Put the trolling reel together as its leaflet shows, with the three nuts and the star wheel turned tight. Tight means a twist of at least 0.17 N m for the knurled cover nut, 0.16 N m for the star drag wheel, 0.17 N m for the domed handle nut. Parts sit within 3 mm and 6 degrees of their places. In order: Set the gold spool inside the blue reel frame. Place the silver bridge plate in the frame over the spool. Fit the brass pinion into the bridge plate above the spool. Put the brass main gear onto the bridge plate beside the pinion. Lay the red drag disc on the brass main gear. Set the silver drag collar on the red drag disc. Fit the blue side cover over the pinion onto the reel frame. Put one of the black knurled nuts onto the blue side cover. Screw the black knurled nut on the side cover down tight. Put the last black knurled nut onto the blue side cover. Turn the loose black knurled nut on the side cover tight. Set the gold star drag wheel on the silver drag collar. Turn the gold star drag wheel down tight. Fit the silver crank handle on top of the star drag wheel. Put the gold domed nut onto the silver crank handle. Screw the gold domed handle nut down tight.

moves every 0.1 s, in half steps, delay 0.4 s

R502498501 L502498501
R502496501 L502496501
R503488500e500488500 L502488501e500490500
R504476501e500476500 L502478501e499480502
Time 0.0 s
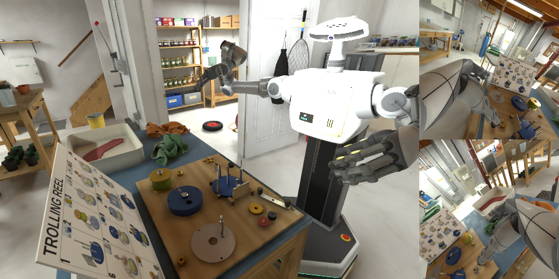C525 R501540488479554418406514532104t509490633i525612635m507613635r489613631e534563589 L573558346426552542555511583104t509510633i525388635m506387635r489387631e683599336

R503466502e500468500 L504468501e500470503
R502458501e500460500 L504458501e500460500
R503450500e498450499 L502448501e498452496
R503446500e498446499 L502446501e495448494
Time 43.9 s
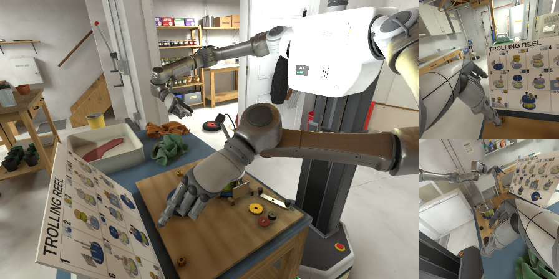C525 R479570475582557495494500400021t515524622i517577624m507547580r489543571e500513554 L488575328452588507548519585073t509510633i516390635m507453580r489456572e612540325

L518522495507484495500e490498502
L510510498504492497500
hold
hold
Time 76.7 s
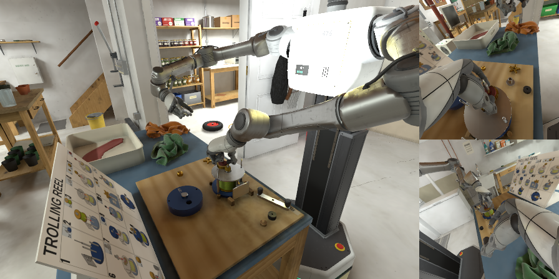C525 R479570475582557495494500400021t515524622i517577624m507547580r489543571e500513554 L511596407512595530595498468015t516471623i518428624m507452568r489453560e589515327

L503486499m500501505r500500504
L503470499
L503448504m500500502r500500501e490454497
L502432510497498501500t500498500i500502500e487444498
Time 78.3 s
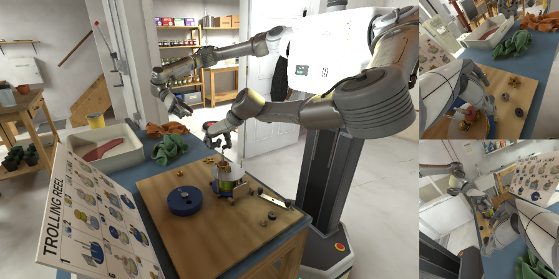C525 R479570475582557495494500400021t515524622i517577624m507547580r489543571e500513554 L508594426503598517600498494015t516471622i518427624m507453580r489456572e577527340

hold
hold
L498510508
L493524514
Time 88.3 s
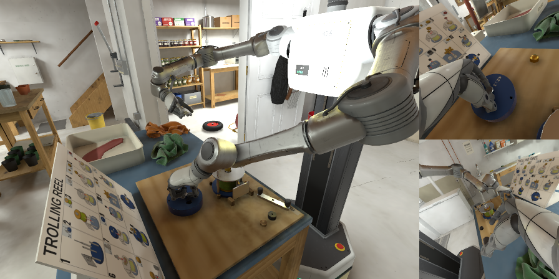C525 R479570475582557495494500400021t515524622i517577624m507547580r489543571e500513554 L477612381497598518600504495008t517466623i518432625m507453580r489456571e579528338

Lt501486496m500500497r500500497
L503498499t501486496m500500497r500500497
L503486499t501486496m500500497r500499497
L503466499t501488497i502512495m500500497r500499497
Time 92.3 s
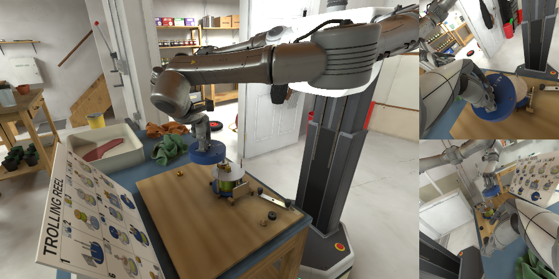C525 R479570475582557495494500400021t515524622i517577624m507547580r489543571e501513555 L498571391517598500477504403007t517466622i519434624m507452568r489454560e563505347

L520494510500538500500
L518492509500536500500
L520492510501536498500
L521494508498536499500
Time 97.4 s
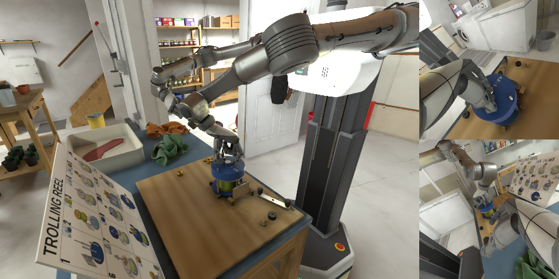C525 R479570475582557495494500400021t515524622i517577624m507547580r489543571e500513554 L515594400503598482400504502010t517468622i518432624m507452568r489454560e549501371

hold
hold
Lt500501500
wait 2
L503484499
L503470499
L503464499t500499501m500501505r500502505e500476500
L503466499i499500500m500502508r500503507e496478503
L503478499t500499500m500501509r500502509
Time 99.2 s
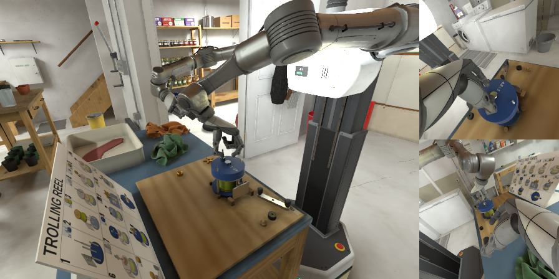C525 R479570475582557495494500400021t515524622i517577624m507547580r489543571e501513555 L515586400503598482400504502012t516470622i518429624m507453580r489457570e549495370

Lt496527501i505479500m501442530
Li505489498m502465508
Li503495499m501482500
hold
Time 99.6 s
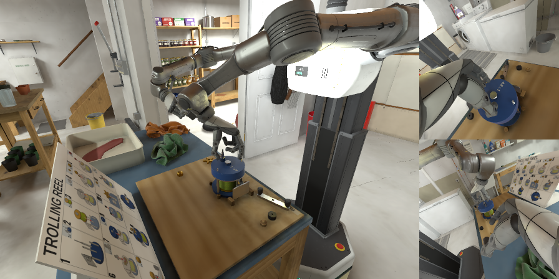C525 R479570475582557495494500400021t515524622i517577624m507547580r489543571e501513555 L515586400503598482400504502052t512490634i520403637m505439618r489457571e549495370

L503496499t500497500i500503500m500503500
L505486498t501493501i500507501m500510500
L509478491t501491500i500509500m500512500
L521482475503498499500t502490500i500510500m500511500
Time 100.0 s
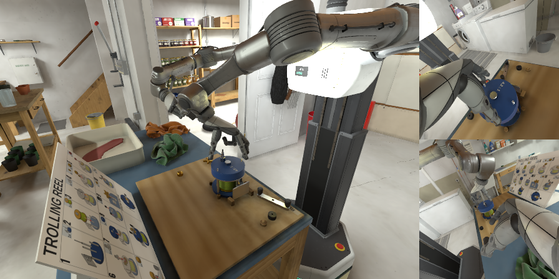C525 R479570475582557495494500400021t515524622i517577624m507547580r489543571e501513555 L515586400503598482400504502104t509510633i525388635m507390635r489457571e549495370

L535490459506496501500t502490500i500510500m500510500
L545502444508496502500t502490500i500510500m500511500e534490439
L550510438510494503500t502489500i500511500m500511500e539496434
L554516435511494501500t502489500i500511500m500511500e543502434
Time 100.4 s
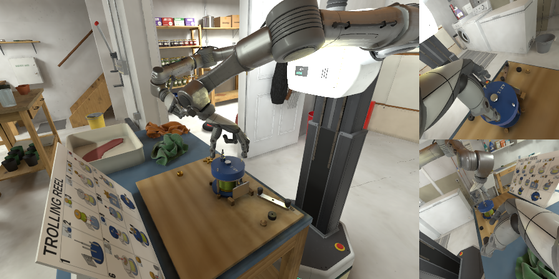C525 R479570475582557495494500400021t515524622i517577624m507547580r489543571e500513555 L516583399503598483400504502088t510502634i525396636m507399635r489457571e549493369

L555520433510496503500t502489500i500511500m500511500e548508434
L555524433510494503500t502490500i500511500m500505500e550508438
L552528434510494503500t501492500i500505500m500505500
L550534440510494503500t500498500i500505500
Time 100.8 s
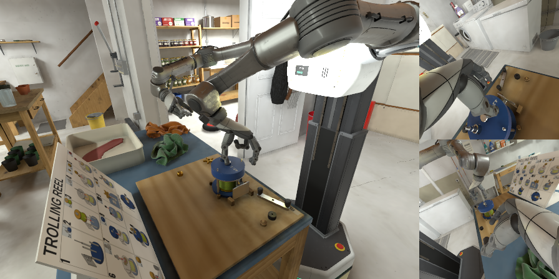C525 R479570475582557495494500400021t515524622i517577624m507547580r489543571e500513555 L526584387502599489400502499061t512489634i525410635m507413635r489457571e557491355

L543540448508496502500t500498500
L533548460504498500500
L523552476t500491499i500505499m500504499r500500498
L512544488t500499500i501500500m500501500r500500501e499526502
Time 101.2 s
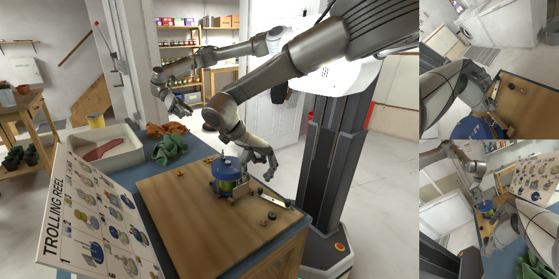C525 R479570475582557495494500400021t515524622i517577624m507547580r489543571e501513555 L537591373501600497400500495040t514477634i525421636m506421635r489457571e569491340

L507530495t500497500i500502500m500502500r500500499
L503514499t499503501i500498501m500498501r500500501
Li500499500
hold
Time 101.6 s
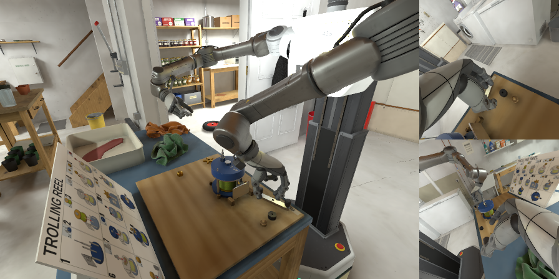C525 R479570475582557495494500400021t515524622i517577624m507547580r489543571e501513555 L543601365501600500400501493032t515473634i525425635m506425635r489457570e576498333

hold
L508512493
L514526489499498502500
L515534487
L514538489t501497500i500502500m500503500
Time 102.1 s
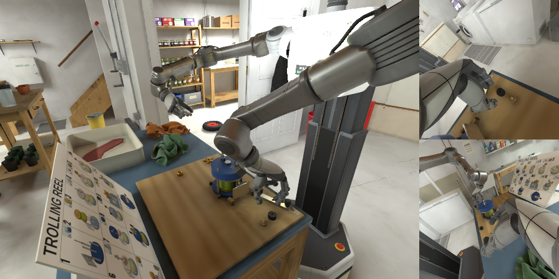C525 R479570475582557495494500400021t515524622i517577624m507547580r489543571e500513555 L543604365500600500400500493035t514475634i526424635m506423636r489457571e575500334

L510536494t501494500i500505500m500506500
L504528497t501494500i500508500m500509500
L503516499t501495500i500505500m500506500
Lt501495500i500505500m500506500
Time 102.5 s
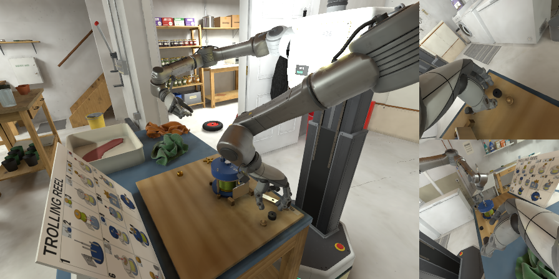C525 R479570475582557495494500400021t515524622i517577624m507547580r489543571e500513554 L545609363500600499400500492036t514475634i526424635m506423636r489457571e577503333

Li500504500
Lt500498499i500501500m500502499
Lt500494498i499502499m500503498r500500499
Lt501490497i499504499m500505498r500500497
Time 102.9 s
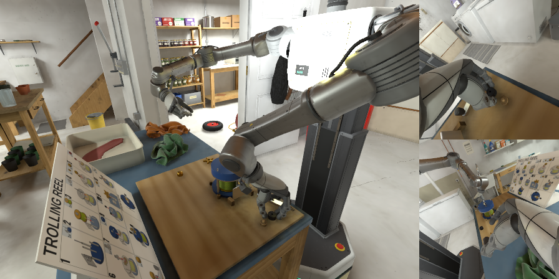C525 R479570475582557495494500400021t515524622i517577624m507547580r489543571e501513554 L545616362500600500400500492023t515469634i526431635m506431636r489457571e577508334

Lt501488497i499505498m500505498
Lt501489497m500506498r500500497
L503496499t501489497i499506498r500500497
L503484499t501489497r500500497e497486501
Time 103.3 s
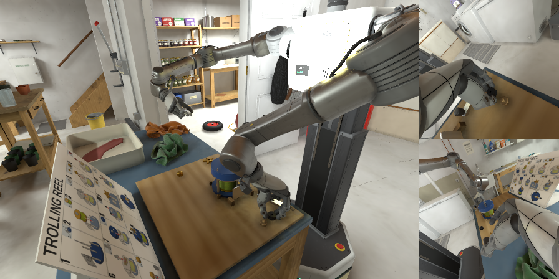C525 R479570475582557495494500400021t515524622i517577624m507547580r489543571e500513554 L545616362500600500400500492020t515468634i526432636m507433635r489457571e577508334

L502470501t500489497r500500497e496476500
L500450509t500489497r500499497
L496440518500498500500t500489497r500499497
L490444526500490500500t500489497r500499497
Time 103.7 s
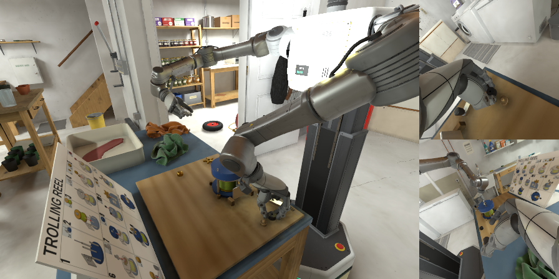C525 R479570475582557495494500400021t515524622i517577624m507547580r489543571e500513554 L545616362500600499400500492018t516467634i525432635m507433635r489456567e577508334

L487456536502480501500t500489497
L480460550502472501500t500489497r500499498e481486515
L474458563501468498500t500489497e474484521
L469456572501466498500t500489497r500498499e472486522
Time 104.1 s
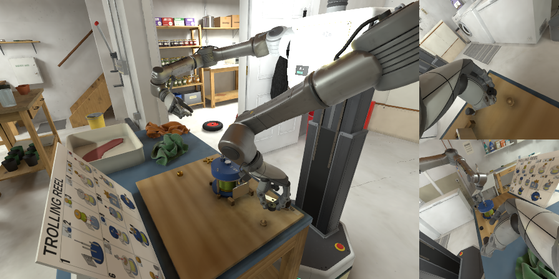C525 R479570475582557495494500400021t515524622i517577624m507547580r489543571e501513555 L545606364499600499400499492018t516467634i525433635m507433635r489456563e577501333

L469454576502466501500t500489497e477488520
L468450575502466501500t500489497e475480523
L470452575503466499500t500489497
L474456567503468499500t500489497
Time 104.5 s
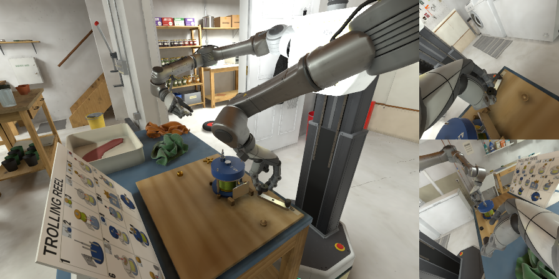C525 R479570475582557495494500400021t515524622i517577624m507547580r489543571e500513554 L540597375499600499404499473018t516467634i525433635m507433635r489455561e574496335

L479466557502472501500t500489497
L483482543502478501500t500489497
L487496531502484501500t500489497e486502515
L493512519502490501500t500489497
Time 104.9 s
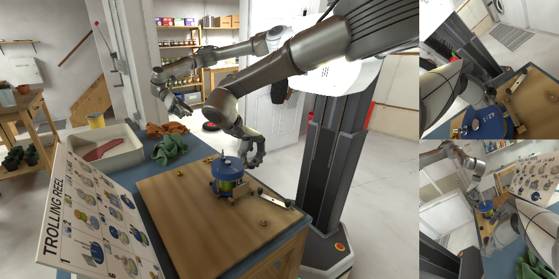C525 R479570475582557495494500400021t515524622i517577624m507547580r489543571e500513554 L532586392500600499414500449018t516467634i525433635m507433635r489453560e569491340

L499522511t500489497
L503518504t500489497
Lt500490497
Lt499490497
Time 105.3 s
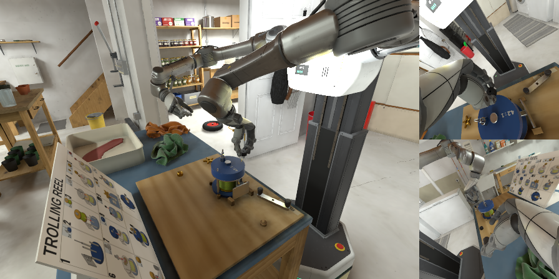C525 R479570475582557495494500400021t515524622i517577624m507547580r489543571e500513554 L528582402500600500424500435018t516467634i525433635m507433635r489453560e566490343

L503498499t499490497
Lt499489497
Lt499489497
L503500499t499489497
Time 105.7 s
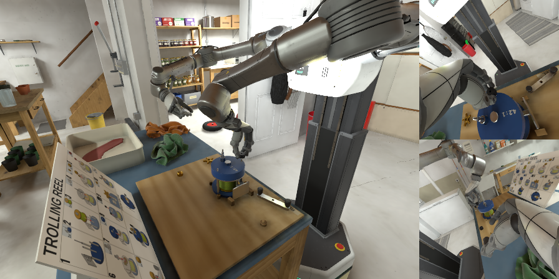C525 R479570475582557495494500400021t515524622i517577624m507547580r489543571e500513554 L527586404500600500425500434018t516467634i525433635m507433635r489453560e566492344

L504506500t499489497
L504510502501500498500t499489497i500505499
L502512501t499489497
L503512499t499489497
L503510499t499489497
L503508499t499491498i499504499m500504498
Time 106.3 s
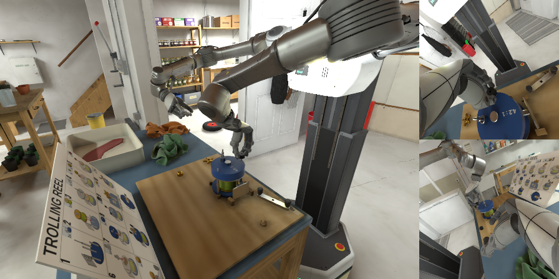C525 R479570475582557495494500400021t515524622i517577624m507547580r489543571e500513554 L527586404500600500425500434018t516467634i525433635m507433635r489453560e565493344

L503504499t499493499i499503499m500504499
Lt499493499
L503500499t499492498i499504499
Lt499490497m500505498
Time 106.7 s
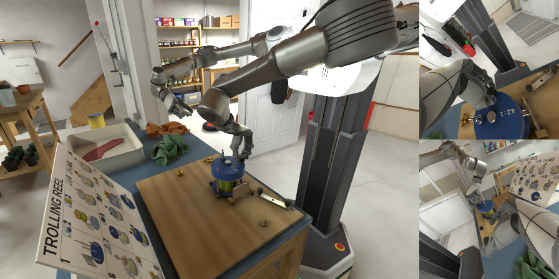C525 R479570475582557495494500400021t515524622i517577624m507547580r489543571e500513554 L527589404501600501425501434017t516467634i526433635m507433635r489453560e565495344

Lt499489497i499505499m500506498
Lt499490497
L503500499500506500500t499490497i499506498
L503500499500534500500t499490497e476502526
L503502499499564502500t499490497
L502500501499580502500t499490497
L503500499500586500500t499490498i499505499e460502554
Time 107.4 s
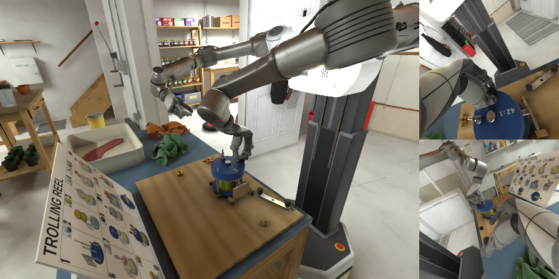C525 R479570475582557495494500400021t515524622i517577624m507547580r489543571e500513554 L527590404501600501425501434017t516466634i526432636m507433636r489453560e565496344

L503500499497590501500t499490497
L503500499497590501500t499490497
L503500499500588500500t499490497e475494541
L503500499499588502500t499490497
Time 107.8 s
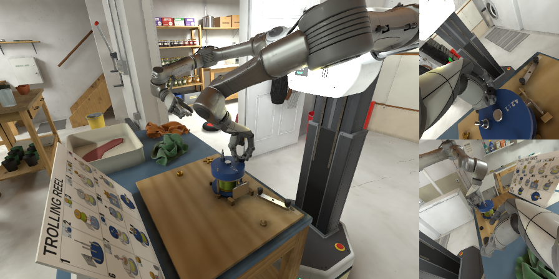C525 R479570475582557495494500400021t515524622i517577624m507547580r489543571e500513555 L527590404500600501405501469017t516466634i526433635m507433636r489453560e559497351

L503500499499590502500t499490497
L503500499499586502500t499492498i499503499m500504498e490484520
L503500499499572502500t500497500i500501500m500501500
L503498499500550500500t500501500i500499500m500499500
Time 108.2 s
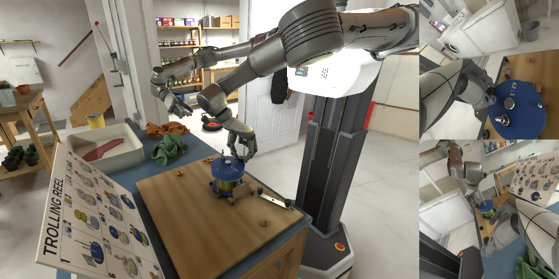C525 R479570475582557495494500400021t515524622i517577624m507547580r489543571e500513555 L528590404501600501406501535017t516467634i526433635m507433636r489453560e553495361

L503498499500514500500
L503500499500476500500i500499500m500499500
L503500499500440500500t500501500i500498500m500499500
L503500499499414502500t500503500i500496500m500497500
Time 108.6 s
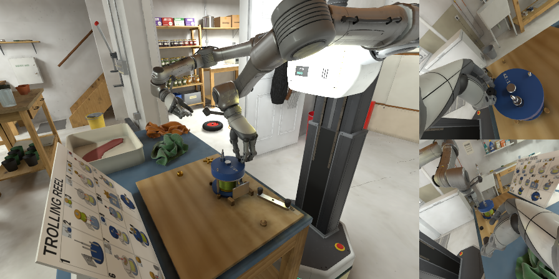C525 R479570475582557495494500400021t515524622i517577624m507547580r489543571e500514555 L528590404500600500445500583018t516467634i526433635m507433635r489453560e551492365

L503498499500404500500t499504500i500496500m500495500e510518480
L504498497500402500500t500503500i500496500r500501502
L504498497500402500500t500501500i500498500r500502505e520512463
L504500497502402501500r500501506
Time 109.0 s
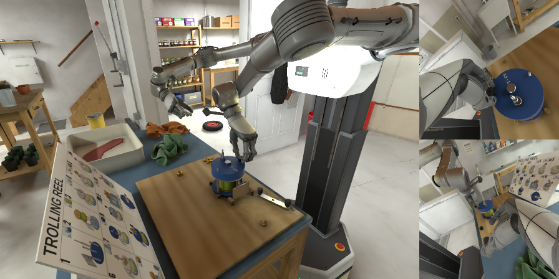C525 R479570475582557495494500400021t515524622i517577624m507547580r489543571e500513555 L528590404500600500434500575021t515469634i526431636m507431636r489453560e551493364

L503498499502402501500r500501506e534506450
L504498497503402499500m500500499r500501505
L503498499502402501500r500502504e544498441
L505500498502402501500r500501503
